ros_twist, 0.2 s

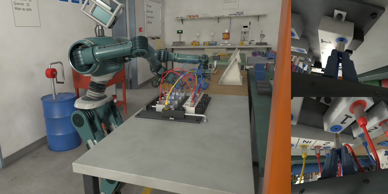R 447 190 115, 51 51 -69, -71 71 -1, 11. L 573 320 95, 1 -62 -78, 100 2 0, 11. Base. Camera 836 -1325 469, -36 90 -26, 93 37 -3

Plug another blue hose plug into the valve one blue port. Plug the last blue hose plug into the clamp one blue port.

right_twist: {linear: {x: 0.000, y: 0.000, z: 0.000}, angular: {x: 0.00, y: 0.00, z: 0.00}}
right_gripper: {position: 0.000}
left_twist: {linear: {x: -0.001, y: 0.001, z: -0.046}, angular: {x: 0.00, y: 0.00, z: 0.00}}
left_gripper: {position: 0.000}
cmd_vel: {linear: {x: 0.000, y: 0.000}, angular: {z: 0.00}}
